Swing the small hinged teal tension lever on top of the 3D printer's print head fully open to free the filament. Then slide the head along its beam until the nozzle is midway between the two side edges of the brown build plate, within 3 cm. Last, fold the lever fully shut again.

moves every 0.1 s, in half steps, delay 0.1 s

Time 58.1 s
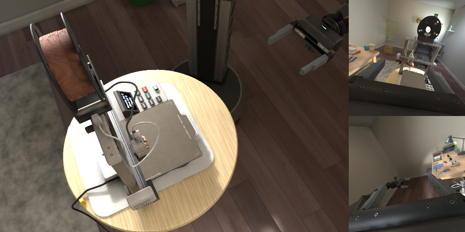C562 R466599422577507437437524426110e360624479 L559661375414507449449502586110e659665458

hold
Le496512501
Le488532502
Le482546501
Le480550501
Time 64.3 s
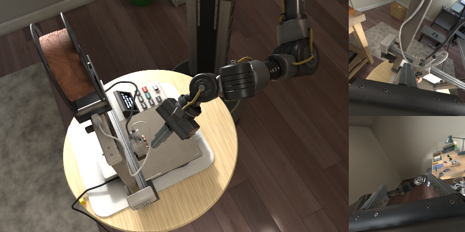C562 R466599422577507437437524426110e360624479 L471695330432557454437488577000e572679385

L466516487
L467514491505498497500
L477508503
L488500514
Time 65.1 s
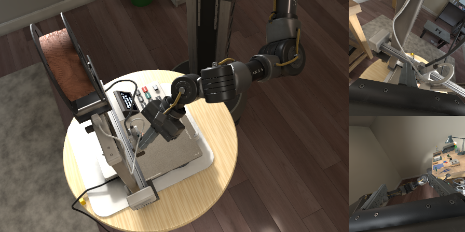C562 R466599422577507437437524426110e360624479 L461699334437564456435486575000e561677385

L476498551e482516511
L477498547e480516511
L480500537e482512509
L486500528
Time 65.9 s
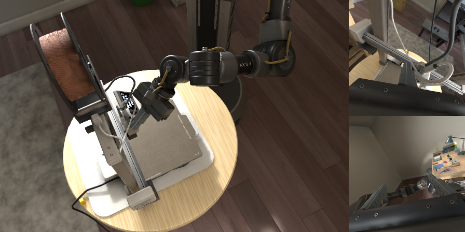C562 R466599422577507437437524426110e360624479 L456699346437564456435487575000e557680387

L525494508493512495500
L522496513485522490500
L520498515480528487500
L516498517480528487500
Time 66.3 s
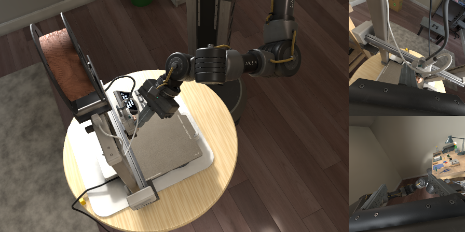C562 R466599422577507437437524426110e360624479 L460698348436564458441493580000e561679386

L513496518480528487500
L511494520480528487500
L511494522480528487500
L509494524480528487500
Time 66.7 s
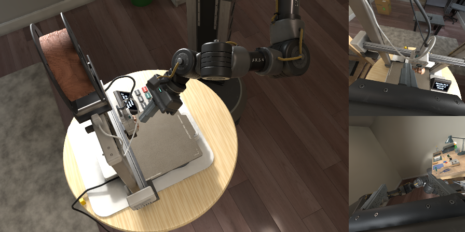C562 R466599422577507437437524426110e360624479 L463697352434565462461514591000e566676384

L507494523480528487500
L505494523480528487500
L502494525480528487500
L502494525482526487500
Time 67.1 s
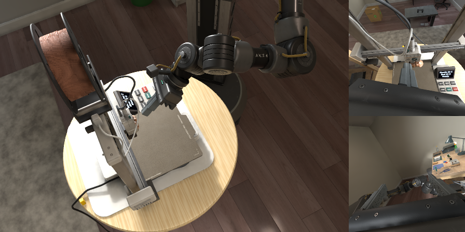C562 R466599422577507437437524426110e360624479 L464696357433565465480529594000e568674383

L499494518485520490500
L497496510491512495500
L499498506494506497500
hold
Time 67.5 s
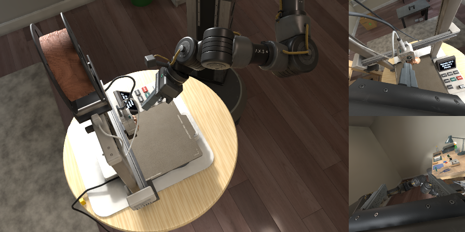C562 R466599422577507437437524426110e360624479 L464695361433567468496540592000e568671382

L502500500
hold
L502500500
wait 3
L481496493506502487500
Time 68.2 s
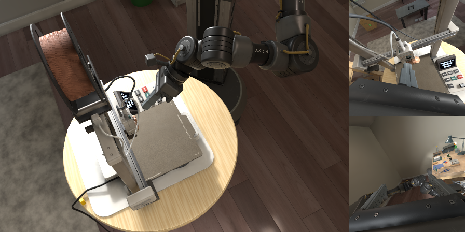C562 R466599422577507437437524426110e360624479 L464695361433567468497541591000e568671382

L466494487510504473500e423416476
L458494486511506467500e412394477
L466502487511504469500e423408488
L479502491507502481500e450440497
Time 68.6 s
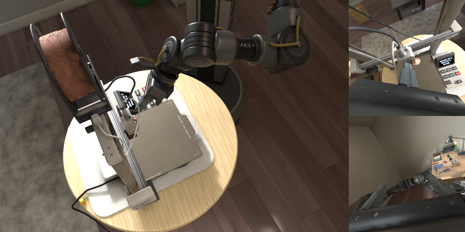C562 R466599422577507437437524426110e360624479 L459694359443578474505535593000e556658378

L491504493e478468499
L499504494e498486498
L501502496e500490498
L499500494
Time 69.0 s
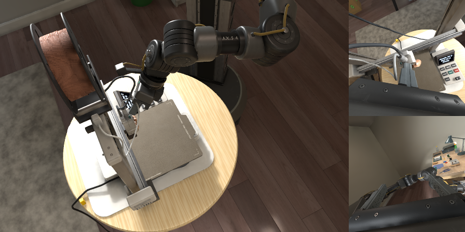C562 R466599422577507437437524426110e360624479 L455695357450583477509532594000e549649377

L499498492
L501498490
L503496490
L504498488
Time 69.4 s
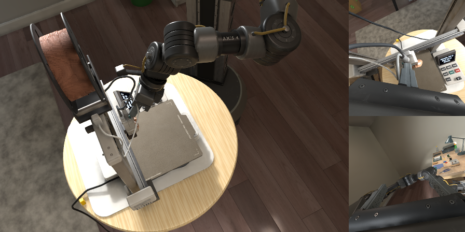C562 R466599422577507437437524426110e360624479 L455695356450583477509532594000e550648377

L504498488
L503500490
L503502492
hold
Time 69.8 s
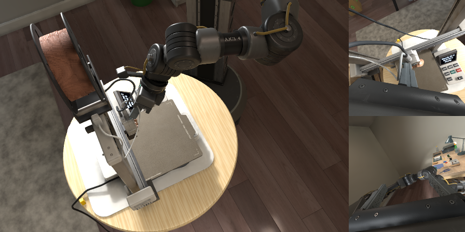C562 R466599422577507437437524426110e360624479 L456695354449583477509532594000e550648377

L502500498
L504496503
L507492509500498502500e513490496
L517494519496498514500
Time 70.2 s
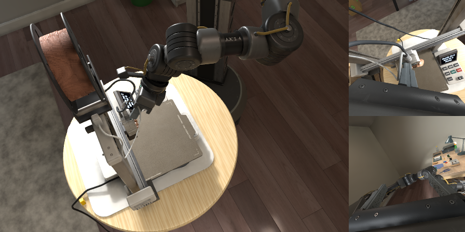C562 R466599422577507437437524426110e360624479 L456695354449583477509532594000e551648377

L528500527490498525500
L537508526489496531500
L535508521491496531500
L524510514495498519500
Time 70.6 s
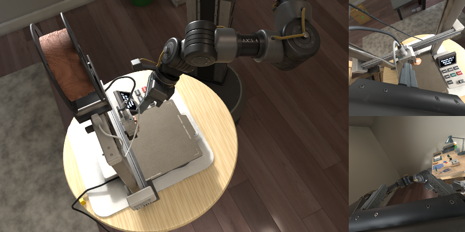C562 R466599422577507437437524426110e360624479 L462695359437571470500539592000e569658377

L511506508
L499502504
hold
hold
